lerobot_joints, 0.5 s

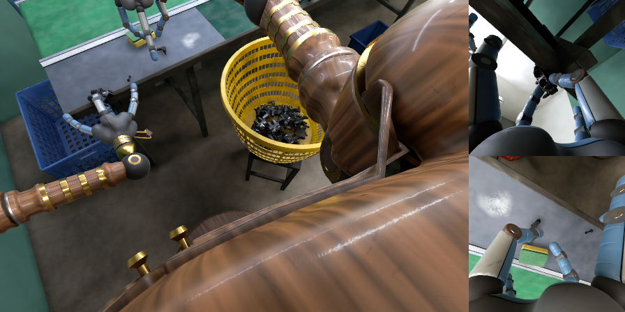R joints 26 78 -71 67 73 -104 -36, 836 -185 846, -4 2 -100, 29 96 1, 25, tips 0 -23 178, 144 0 160, 0 22 177, -144 0 159. L joints 37 66 -126 113 -39 -91 110, 732 73 764, 100 0 0, 0 0 -100, 18, tips 0 20 177, 116 0 177, 0 -18 178, -116 0 177. Torso joints 158. Camera 87 -33 1380, 34 -23 -91, -56 -83 0
{"right_j1.pos": 26.1, "right_j2.pos": 78.1, "right_j3.pos": -70.7, "right_j4.pos": 66.7, "right_j5.pos": 73.3, "right_j6.pos": -103.6, "right_j7.pos": -36.2, "right_grip.pos": 13, "right_thumb_x.pos": 0.0, "right_thumb_y.pos": -23.3, "right_thumb_z.pos": 177.9, "right_index_x.pos": 143.7, "right_index_y.pos": 0.0, "right_index_z.pos": 159.7, "right_middle_x.pos": 0.0, "right_middle_y.pos": 21.6, "right_middle_z.pos": 177.0, "right_ring_x.pos": -144.4, "right_ring_y.pos": 0.0, "right_ring_z.pos": 158.8, "left_j1.pos": 37.0, "left_j2.pos": 65.8, "left_j3.pos": -126.1, "left_j4.pos": 112.6, "left_j5.pos": -38.6, "left_j6.pos": -90.6, "left_j7.pos": 109.7, "left_grip.pos": 9, "left_thumb_x.pos": 0.0, "left_thumb_y.pos": 19.5, "left_thumb_z.pos": 177.5, "left_index_x.pos": 115.8, "left_index_y.pos": -0.1, "left_index_z.pos": 177.2, "left_middle_x.pos": -0.1, "left_middle_y.pos": -18.3, "left_middle_z.pos": 178.4, "left_ring_x.pos": -115.6, "left_ring_y.pos": -0.1, "left_ring_z.pos": 176.9, "t1.pos": 158.4}

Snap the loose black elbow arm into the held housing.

{"right_j1.pos": 27.6, "right_j2.pos": 77.4, "right_j3.pos": -73.2, "right_j4.pos": 64.5, "right_j5.pos": 72.7, "right_j6.pos": -100.8, "right_j7.pos": -42.4, "right_grip.pos": 14, "right_thumb_x.pos": 0.0, "right_thumb_y.pos": -23.3, "right_thumb_z.pos": 179.1, "right_index_x.pos": 146.0, "right_index_y.pos": 0.1, "right_index_z.pos": 157.7, "right_middle_x.pos": 0.0, "right_middle_y.pos": 23.1, "right_middle_z.pos": 178.1, "right_ring_x.pos": -145.7, "right_ring_y.pos": 0.0, "right_ring_z.pos": 157.5, "left_j1.pos": 37.0, "left_j2.pos": 65.8, "left_j3.pos": -126.1, "left_j4.pos": 112.7, "left_j5.pos": -38.5, "left_j6.pos": -90.5, "left_j7.pos": 109.7, "left_grip.pos": 2, "left_thumb_x.pos": 0.0, "left_thumb_y.pos": -1.9, "left_thumb_z.pos": 164.0, "left_index_x.pos": 115.7, "left_index_y.pos": -0.1, "left_index_z.pos": 177.3, "left_middle_x.pos": 0.0, "left_middle_y.pos": 16.1, "left_middle_z.pos": 154.1, "left_ring_x.pos": -115.2, "left_ring_y.pos": -0.3, "left_ring_z.pos": 177.1, "t1.pos": 158.1}
